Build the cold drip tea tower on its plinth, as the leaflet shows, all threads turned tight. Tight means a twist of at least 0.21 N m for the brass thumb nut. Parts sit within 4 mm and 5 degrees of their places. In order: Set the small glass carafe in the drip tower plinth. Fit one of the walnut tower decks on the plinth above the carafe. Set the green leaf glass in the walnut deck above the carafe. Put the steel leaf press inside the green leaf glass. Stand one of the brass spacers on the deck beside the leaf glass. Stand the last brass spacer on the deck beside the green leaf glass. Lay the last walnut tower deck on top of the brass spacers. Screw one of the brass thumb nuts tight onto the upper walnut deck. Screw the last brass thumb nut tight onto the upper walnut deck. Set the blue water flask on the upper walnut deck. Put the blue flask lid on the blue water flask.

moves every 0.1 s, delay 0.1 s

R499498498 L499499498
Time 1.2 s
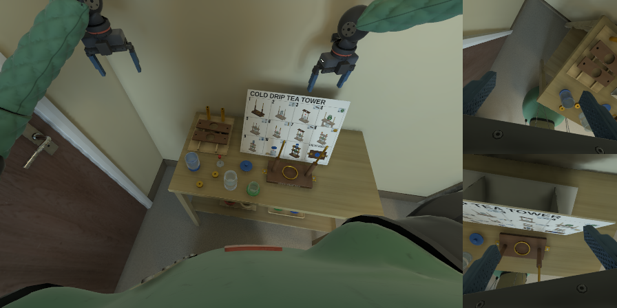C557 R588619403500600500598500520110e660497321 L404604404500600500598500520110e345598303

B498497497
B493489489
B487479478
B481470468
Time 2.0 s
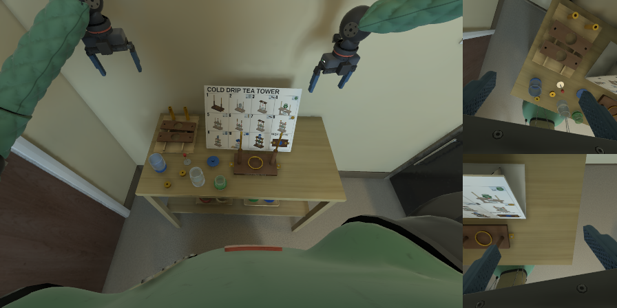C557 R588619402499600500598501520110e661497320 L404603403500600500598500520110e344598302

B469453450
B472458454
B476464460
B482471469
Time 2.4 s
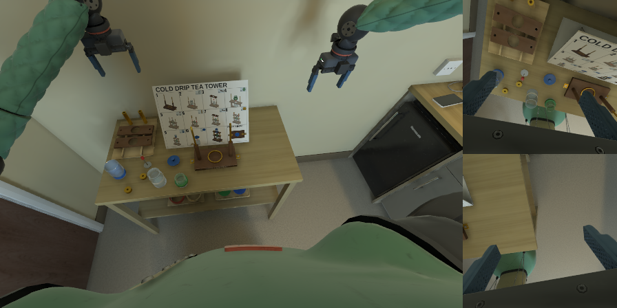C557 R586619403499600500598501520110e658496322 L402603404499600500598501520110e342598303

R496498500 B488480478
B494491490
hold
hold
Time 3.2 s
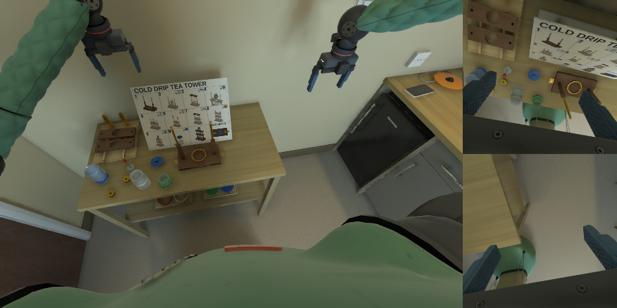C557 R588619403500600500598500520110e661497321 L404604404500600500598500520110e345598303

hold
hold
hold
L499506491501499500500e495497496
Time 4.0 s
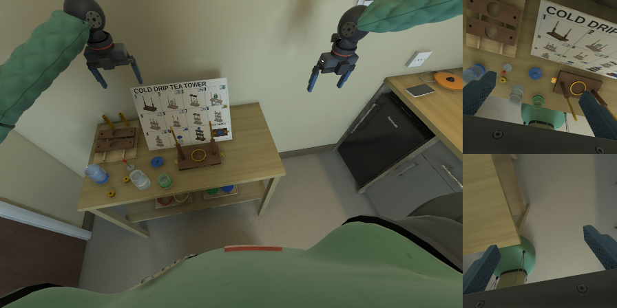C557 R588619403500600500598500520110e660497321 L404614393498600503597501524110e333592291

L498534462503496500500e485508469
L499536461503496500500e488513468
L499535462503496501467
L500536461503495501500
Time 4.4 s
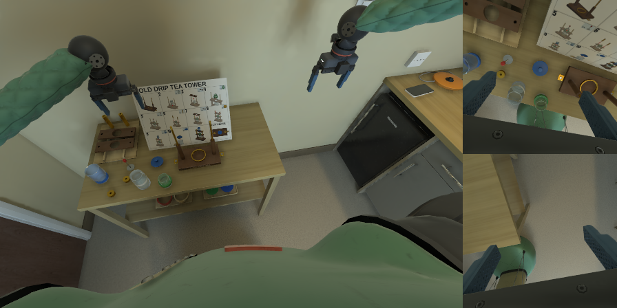C557 R588619403500600500598500520110e660497322 L404630376496600508595501530110e326596276

L500535461503495501500
L499535460503496501500
L499534461503496501500
L499535461503496501500
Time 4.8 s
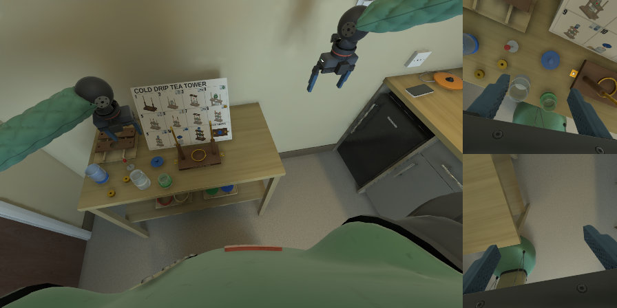C557 R588619403500600500598500520110e660497322 L404646360494599512593501536077e321599260

L499536461503496500500
L500534463503496500500
L500532464503496501500e495502475
L499524472503497501500
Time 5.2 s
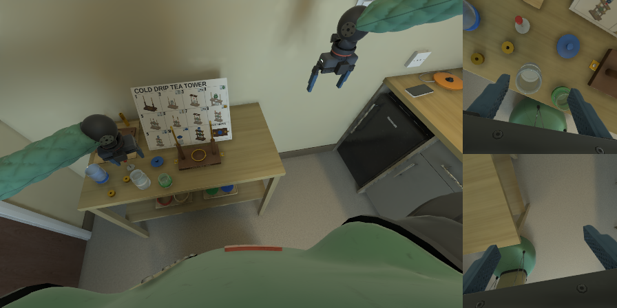C557 R588619404500600500598500520110e660497323 L404662344492598517591500542077e318600246

L500516481
L500508490500499500500
hold
L500499499
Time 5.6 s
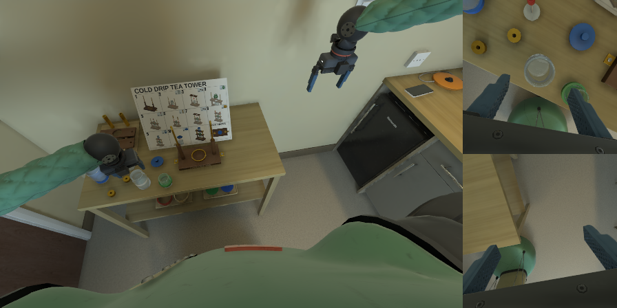C557 R588619404500600500598500520110e660497323 L404667339491598518590500544077e318600242

hold
hold
hold
L500498498
L500498498
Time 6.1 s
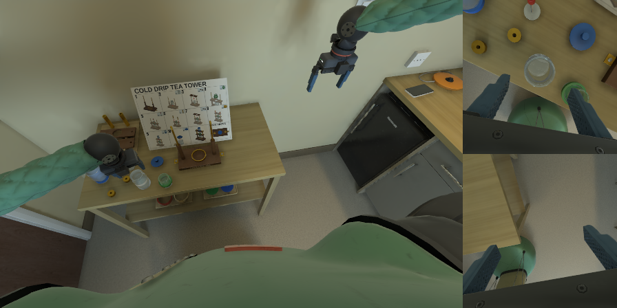C557 R588619404500600500598500520110e660497323 L404666339491598518590500544077e318600242

hold
hold
L500508499
L499519499
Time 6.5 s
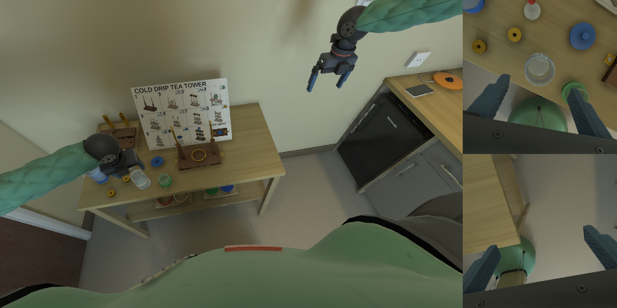C557 R588619404500600500598500520110e660497323 L404668339491598518590500544077e318601242

L498528500501500500500
L498533503
L498534504
L497531504
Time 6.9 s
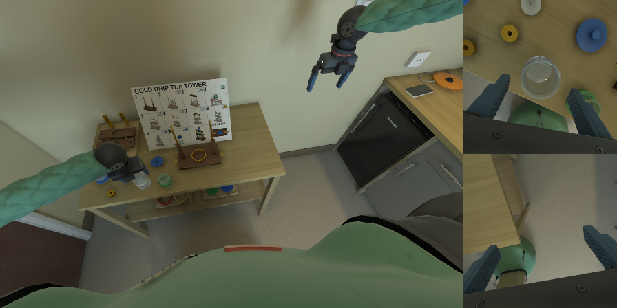C557 R588619404500600500598500520110e660497323 L404682340491598518590500544077e320607242

L497522503e505508506
L498514502
L498506501
L500503499
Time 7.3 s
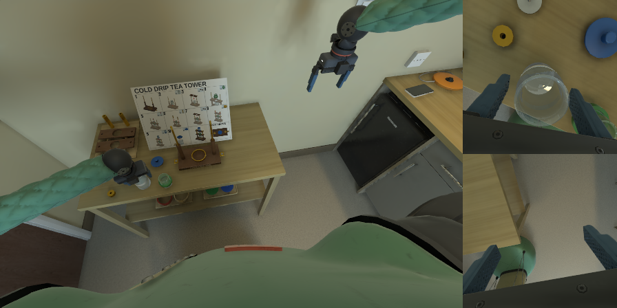C557 R588619404500600500598500520110e660497323 L403690341491598518590500544077e322609242

hold
hold
L500498499500500500460
L500498499500500500460
L499499499500500500460
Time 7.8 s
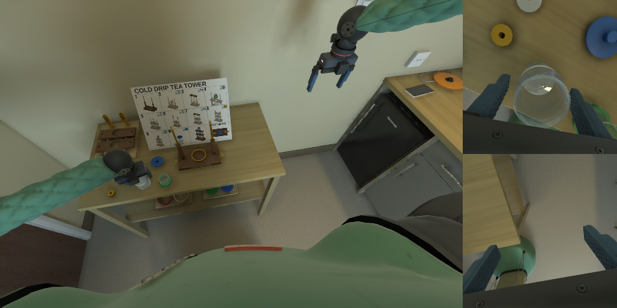C557 R588619404500600500598500520110e660497323 L403690341491598518590500544077e322609242

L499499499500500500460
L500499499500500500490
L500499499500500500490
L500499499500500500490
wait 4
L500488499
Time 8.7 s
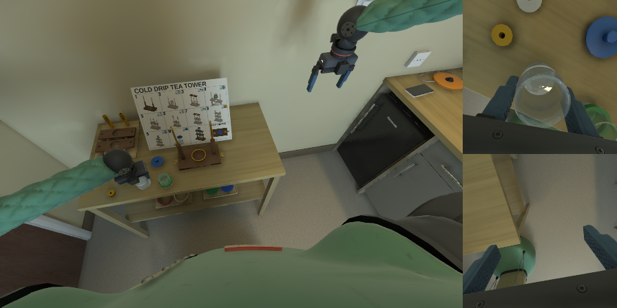C557 R588619404500600500598500520110e660497323 L403690341491598518590500544056e322609242

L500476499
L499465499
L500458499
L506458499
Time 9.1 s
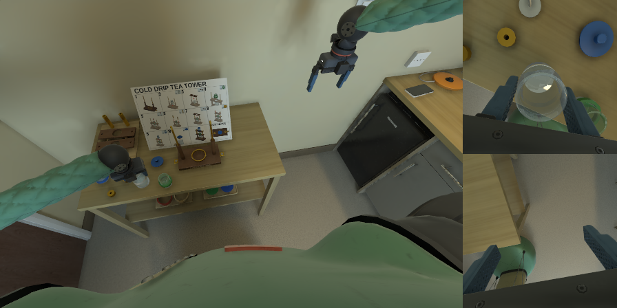C557 R588619404500600500598500520110e660497323 L403678341491598518590500544057e319604242

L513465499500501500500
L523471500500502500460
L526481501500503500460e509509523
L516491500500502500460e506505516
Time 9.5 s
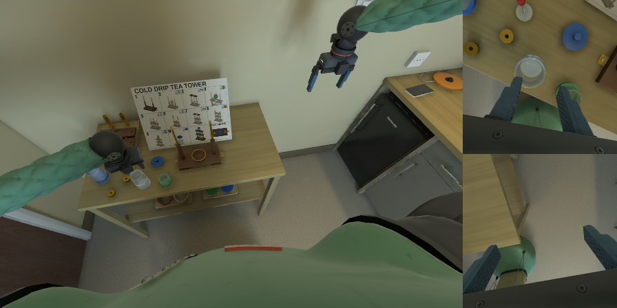C557 R588619404500600500598500520110e660497323 L410664342492598519591500542046e321605249

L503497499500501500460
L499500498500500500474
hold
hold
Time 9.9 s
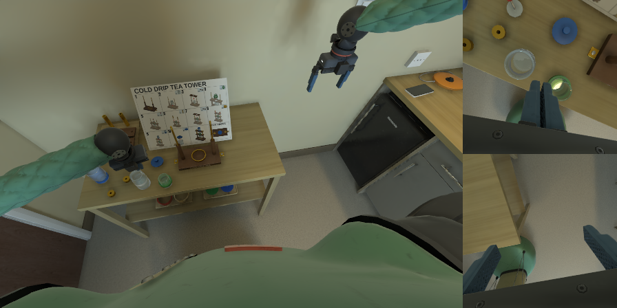C557 R588619404500600500598500520110e660497323 L413663341491598518591500541003e321605249

L498499498
L492502494500499500500
L484504490500498500540
L481505488500498500540
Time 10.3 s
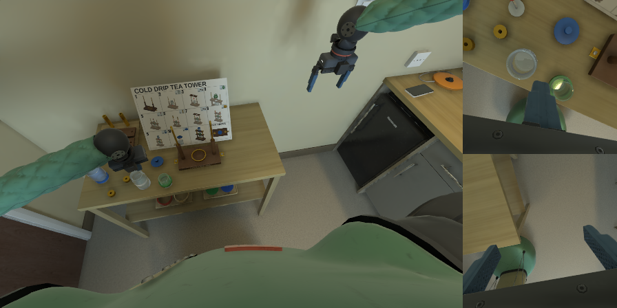C557 R588619404500600500598500520110e660497323 L410664340491598518591500542000e319603246

L483504489500498499540
L490502493500499499540
L497500497500500500540
L500499499500500501523
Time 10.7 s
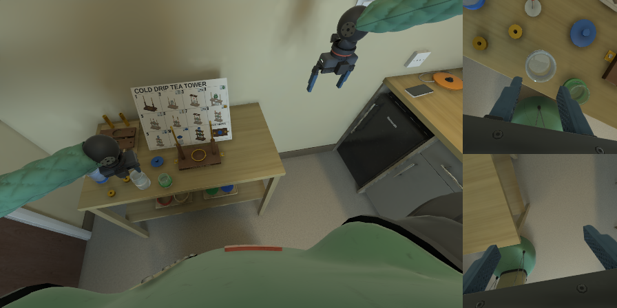C556 R588619404500600500598500520110e660497323 L405666337492598518590500544065e317600241

L500499500
hold
hold
hold
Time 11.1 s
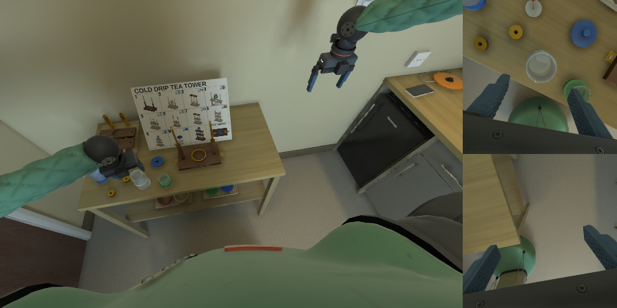C557 R588619404500600500598500520110e660497323 L405666337491598518590500544077e317600241

hold
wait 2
L499499499
hold
hold
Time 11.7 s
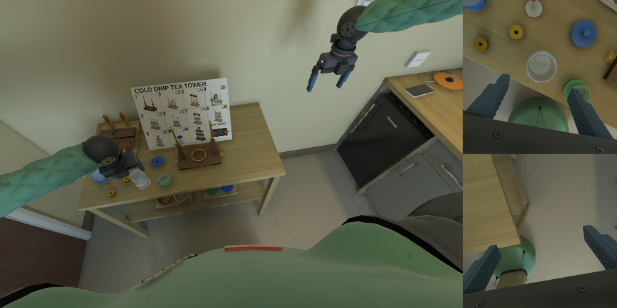C557 R588619404500600500598500520110e660497323 L405666337491598518590500544077e317600241

hold
L499509501
L499519503500500499500
L498528505
L497534506
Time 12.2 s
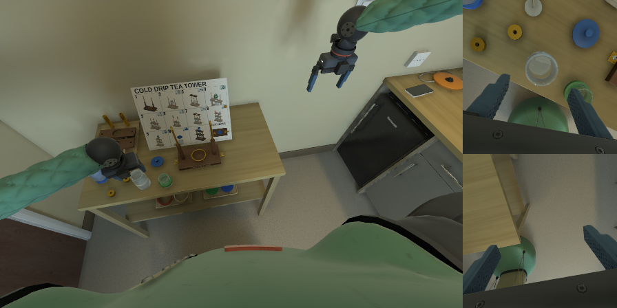C557 R588619404500600500598500520110e660497323 L404672338492598518590500544077e319603241

L497535505
L497531505e507512506
L498523503
L498514502
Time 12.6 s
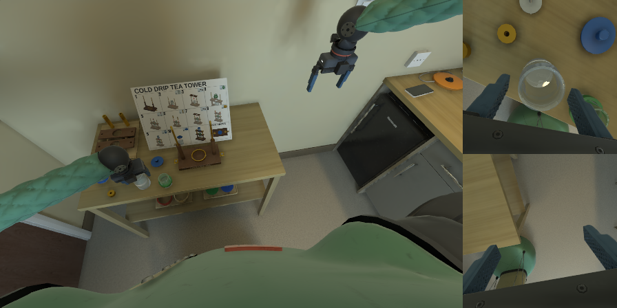C557 R588619404500600500598500520110e660497323 L403687341492598518590500544077e321608242

L499507500
L499503500
hold
hold
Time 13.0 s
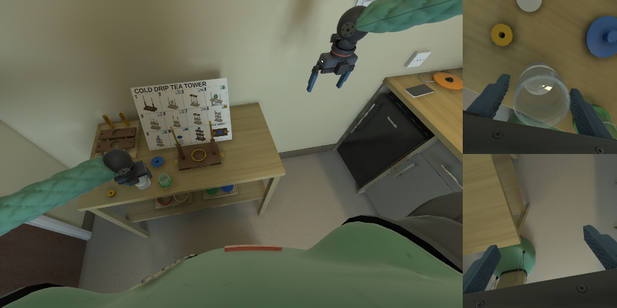C557 R588619404500600500598500520110e660497323 L403690341492598518590500544077e322609242

L500498499500500500460
L500498499500500500460
L500499499500500500460
L500499499500500500460
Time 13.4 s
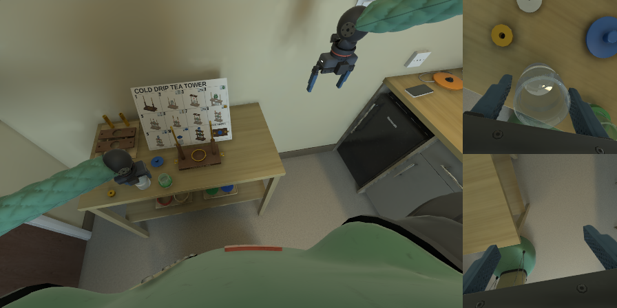C557 R588619404500600500598500520110e660497323 L403690341492598518590500544056e322609242

L500499499500500500490
L500499499500500500490
L500499499500500500490
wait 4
L499488499
L499476499
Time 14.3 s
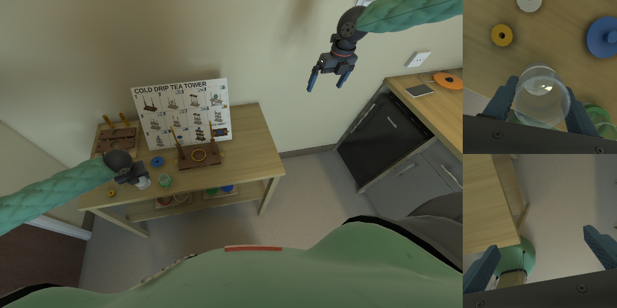C557 R588619404500600500598500520110e660497323 L403689341491598518590500544056e321608242

L500464499
L501458499
L506459499
L513464499500501500500
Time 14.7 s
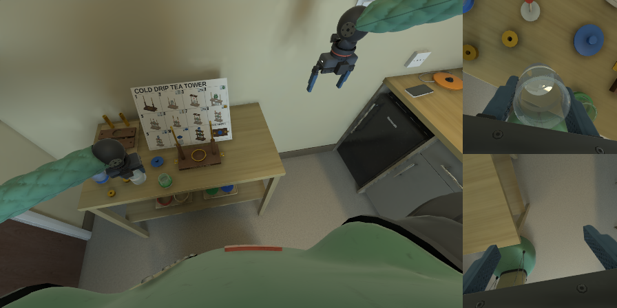C557 R588619404500600500598500520110e660497323 L404672341492598518590500544056e319603243

L523471500500502500500e505503520
L534477501500504500500e511511528
L543482500500505500500e517520533
L549484501500505500500e522524538
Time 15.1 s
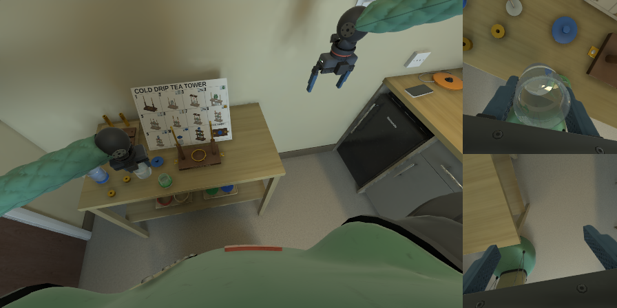C557 R588619404500600500598500520110e660497323 L418662342492598518592500539056e323607253

L552483503500505500500e527525543
L551484506500505500500e530523545
L549484513500505500500
L545484520500506499500
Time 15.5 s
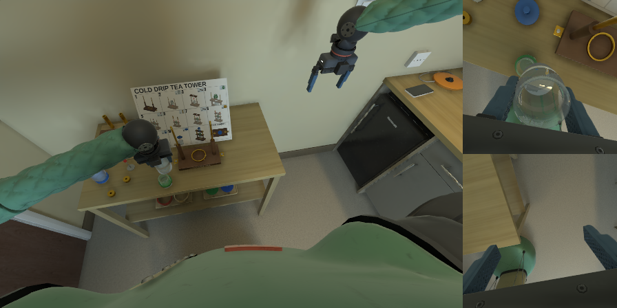C557 R588619404500600500598500520110e660497323 L440655345494598518595500532056e336617273

L540486528500506499500
L536487534501506500500
L530487538501505500500
L526488539501505500500e528497540
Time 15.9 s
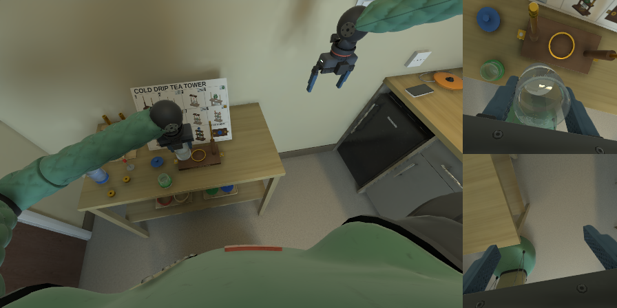C557 R587619403500600500598500520110e659497322 L457650360495598519597500523056e350621292

L518491531501504499500
L511494521500502499500
L504496510
hold
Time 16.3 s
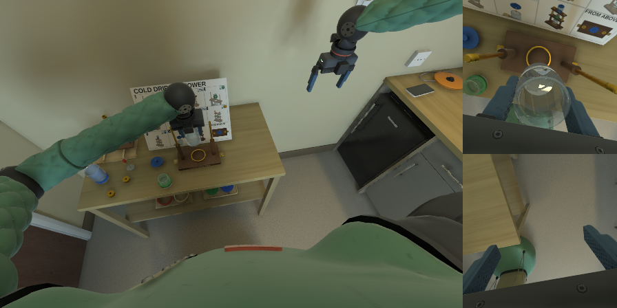C557 R587619403500600500598500520110e659497322 L462647371497598519598500519056e356620300

R499498498 L499498498
hold
L499500499
L499510501
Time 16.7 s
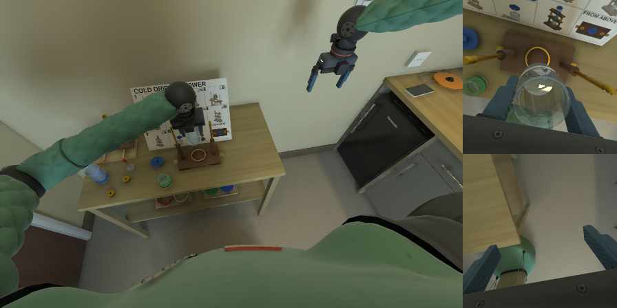C557 R587619403500600500598500520110e660497322 L462647371497598519598499519056e356620300

L498522502
L497535504
L497545506501500501500e504513493
L497548506e506513494
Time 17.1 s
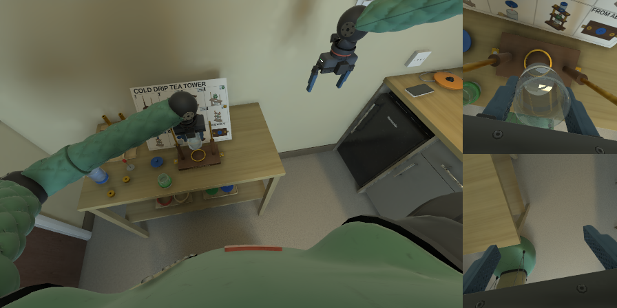C557 R587619403500600500598500520110e659497322 L462663373496598519598500519056e357624297

L497545506e507513493
L498536504
L499524502
L499511500
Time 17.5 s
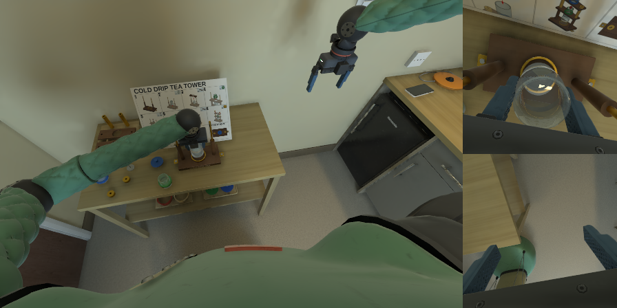C557 R587619403500600500598500520110e659497322 L461680376496598520598500519056e359629293

L500502499
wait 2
L499498499
hold
L499498499
hold
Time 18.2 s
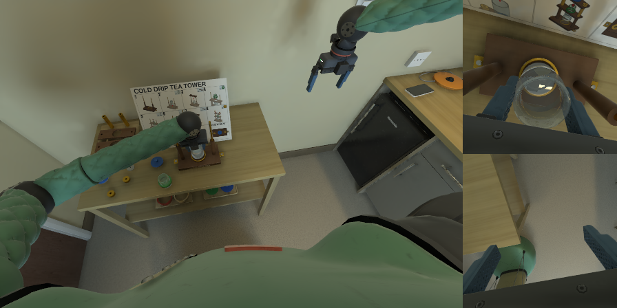C557 R587619403500600500598500520110e659497322 L461681376496598520598500519056e359630293

L499498499
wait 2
L499499499
L499502499
L500504499499500499500
L500504499
L499504499
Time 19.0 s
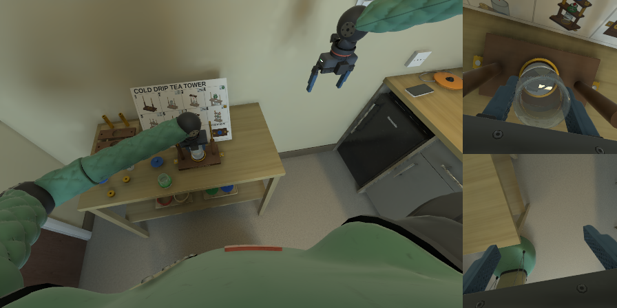C557 R587619403500600500598500520110e659497322 L461682376496598519598500519056e359630293

L500504499
L500503499
L499503499
L499503499
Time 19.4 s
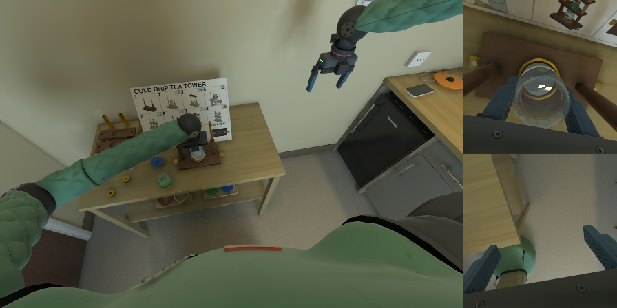C557 R587619403500600500598500520110e659497322 L461685376497598519598500519056e359631292

hold
hold
hold
L499499499500500500516
hold
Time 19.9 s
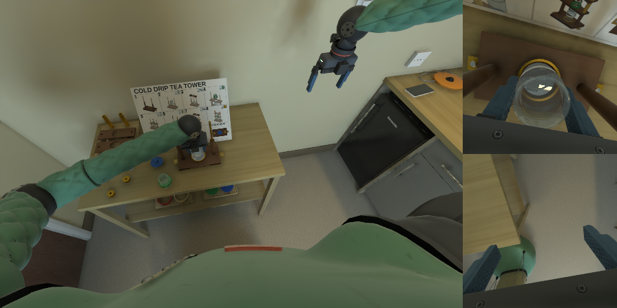C557 R587619403500600500598500520110e659497322 L461686376497598519598500519056e360631292

hold
hold
hold
hold
L500488499
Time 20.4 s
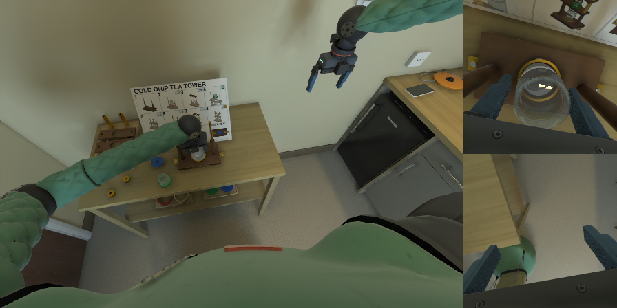C557 R587619403500600500598500520110e659497322 L461686376497598519598500519072e360631292

L500475499
L500465498e498488511
L500463497e498487512
L500468493e498491508
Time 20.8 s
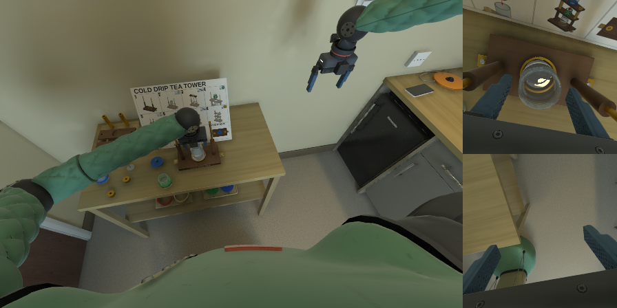C557 R587619403500600500598500520110e659497322 L461673375497598519598500519072e358627295

L501477486
L504487474
L506495463
L505499458
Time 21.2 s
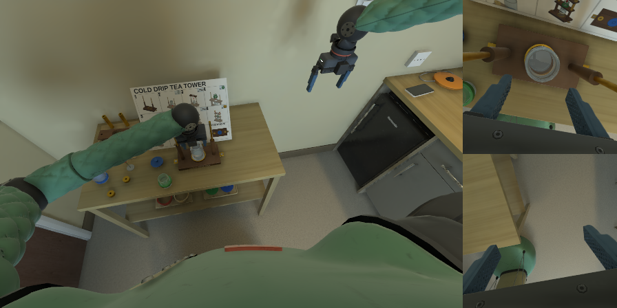C557 R587619403500600500598500520110e659497322 L463666365497598519598500519072e356627292

L502499458e493505487
L495501468500502500500e489499488
L486502481499506501500
L475505492498512501500
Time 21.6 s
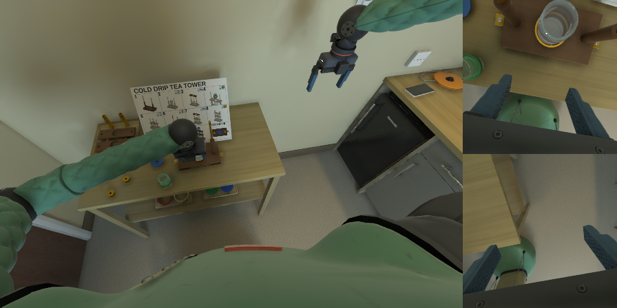C557 R587619403500600500598500520110e659497322 L461667352497598519599500515072e350627286

L464506502498517501500
L456506510498519501500
L453507515498519501492
L450508517498519502500
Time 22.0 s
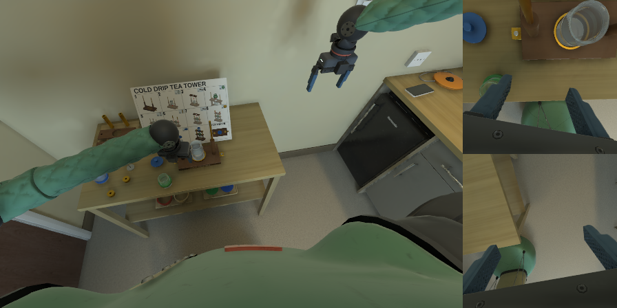C557 R587619403500600500598500520110e660497322 L443670355500599516599502488072e338616278

L451507517498519502500e478473489
L451506517498519501500
L450507517498519501500
L449508517498519502500
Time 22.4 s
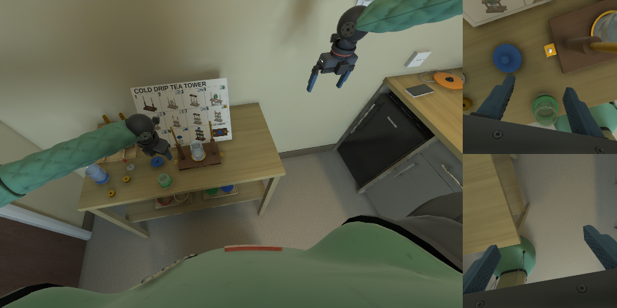C557 R588619403500600500598500520110e660497322 L422674363502599512591503459064e328605271

L451507516498519502500
L451507517499519501500
L449507517499519501500
L451507516498519502500
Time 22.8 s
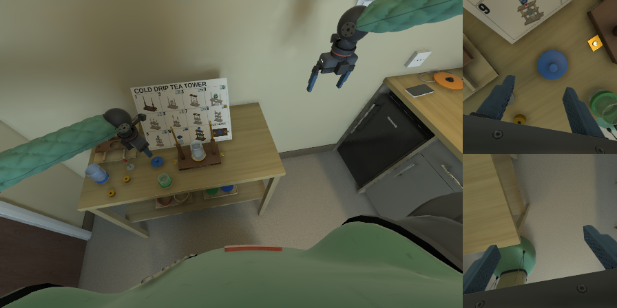C557 R588619403500600500598500520110e660497322 L400678371503600509575504434064e323598267

L451507517498519502500e497489504
L450507517498519502500e498490506
L450507516498519502500e500494506
L451507517499519501500e502497508
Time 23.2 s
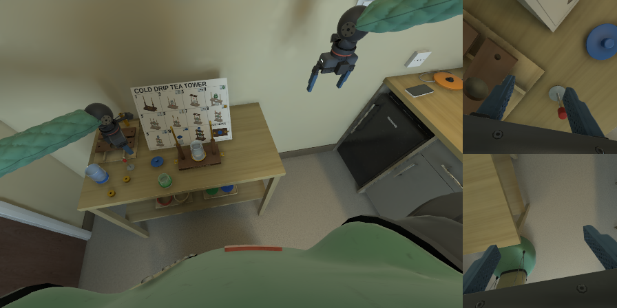C557 R588619403500600500598500520110e660497322 L378682378502600504553502415064e321593266

L450507517499519502500e503497510
L452507516498519502500
L455506515498518502500
L465505511499514502500
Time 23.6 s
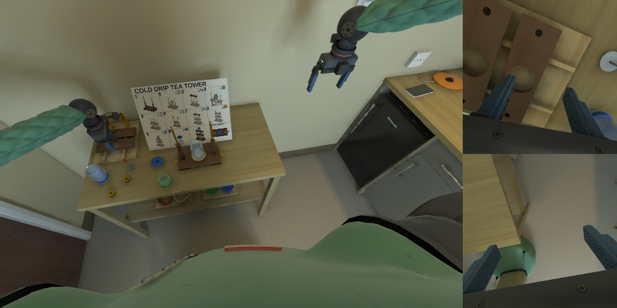C557 R588619403500600500598500520110e661497322 L357686386501600501527500404064e322592269

L476503508500509501500
L488500504500505501500
hold
hold
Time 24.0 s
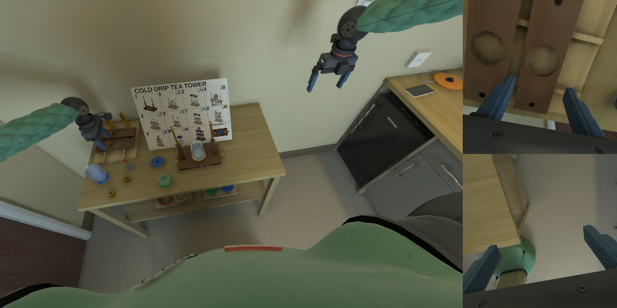C557 R588619403500600500598500520110e661497322 L350687388500600500518500402064e322592270

hold
L500499499
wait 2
L501499499
hold
L501499499
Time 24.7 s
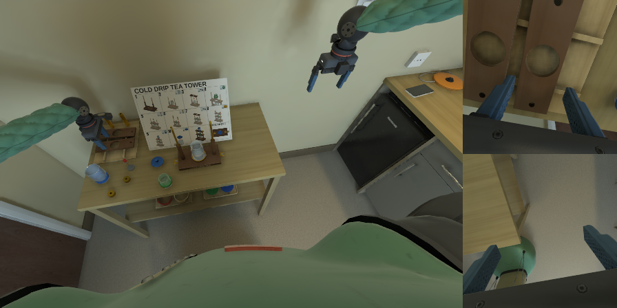C557 R588619403500600500598500520110e661497322 L351687388500600500518500402064e322592270

hold
hold
L500508500
L500518501
L500519501
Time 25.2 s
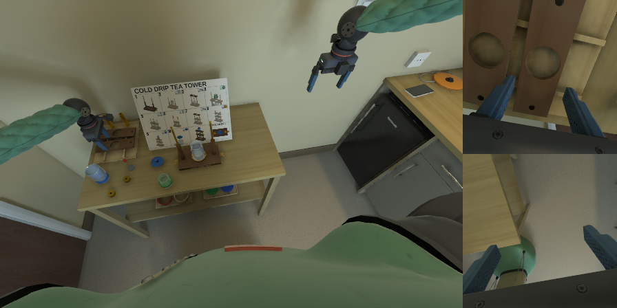C557 R588619403500600500598500520110e660497322 L351691389500600500518500402064e324594272

L499514500
L500508499
L500503498
L500499499
